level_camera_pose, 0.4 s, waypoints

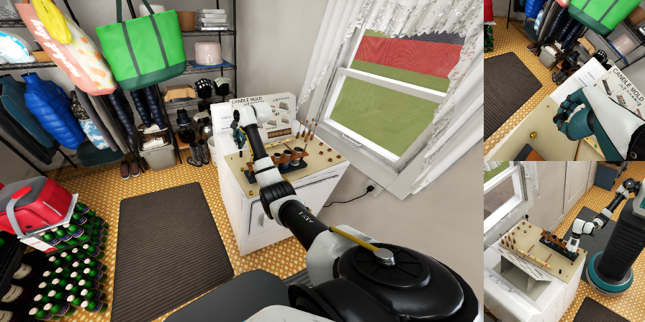R -2 460 635, 0 100 1, -57 -1 82, 8, tips 15 35 124, 24 59 125, 6 59 125, -10 41 57, -21 41 52. Base. Head -26 43. Camera 1555, 1 67 74, 100 -1 0
R499615409500600501443499582008t500500500i500500500m500500500r500500500l500500500 B500500500 E500500

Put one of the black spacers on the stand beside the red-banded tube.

R510605394499600500423500563000t502514495i498492497m500493497r499501499l500501500
